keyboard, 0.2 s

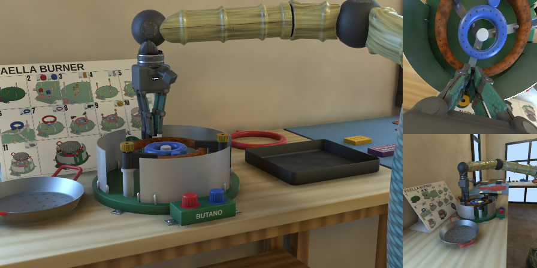R -119 296 1303, 0 100 0, -90 0 -44, 9. Base. Camera 406, 0 24 97, 100 0 0

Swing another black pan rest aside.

> r1 x9
